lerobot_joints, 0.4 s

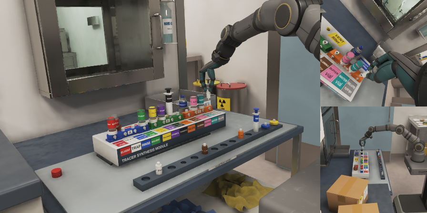R joints 27 49 3 54 18 44 -34, 646 -211 938, 0 0 -100, 100 -1 0, 5, tips 13 28 105, 20 45 105, 5 47 106. Torso joints 501. Base. Camera -69 567 1145, 77 -59 -25, -62 -78 -7
{"j1.pos": 26.6, "j2.pos": 49.4, "j3.pos": 3.3, "j4.pos": 54.2, "j5.pos": 17.6, "j6.pos": 43.9, "j7.pos": -33.9, "grip.pos": 7, "thumb_x.pos": 13.1, "thumb_y.pos": 28.3, "thumb_z.pos": 104.5, "index_x.pos": 19.6, "index_y.pos": 45.3, "index_z.pos": 105.0, "middle_x.pos": 5.1, "middle_y.pos": 47.3, "middle_z.pos": 105.6, "t1.pos": 500.9, "forward.pos": 0.0, "left.pos": 0.0, "turn_left.pos": 0.0}

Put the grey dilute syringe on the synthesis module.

{"j1.pos": 26.3, "j2.pos": 51.6, "j3.pos": 3.3, "j4.pos": 52.0, "j5.pos": 17.5, "j6.pos": 43.3, "j7.pos": -33.8, "grip.pos": 0, "thumb_x.pos": 12.1, "thumb_y.pos": 38.3, "thumb_z.pos": 101.5, "index_x.pos": 18.6, "index_y.pos": 42.3, "index_z.pos": 104.1, "middle_x.pos": 5.1, "middle_y.pos": 39.3, "middle_z.pos": 101.6, "t1.pos": 500.9, "forward.pos": -0.1, "left.pos": 0.2, "turn_left.pos": 0.0}
